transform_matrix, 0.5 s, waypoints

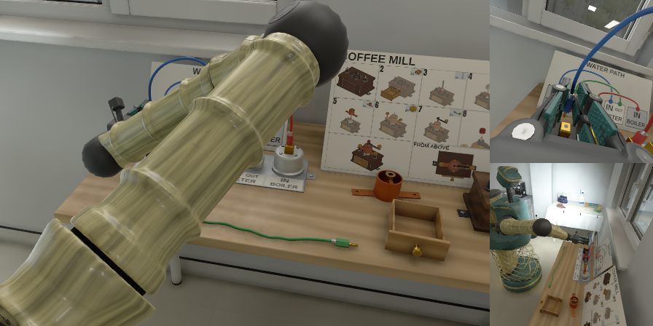R 823 -162 128, 99 -15 -6, -15 -99 0, 15. Camera -114 -459 619, 83 6 -55, 8 -100 1
matrix: 0.064 -0.146 0.987 0.823 -0.006 -0.989 -0.146 -0.162 0.998 0.003 -0.065 0.128; gripper: 0.015

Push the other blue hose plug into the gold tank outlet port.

matrix: 0.065 -0.146 0.987 0.825 -0.006 -0.989 -0.146 -0.173 0.998 0.003 -0.065 0.103; gripper: 0.000
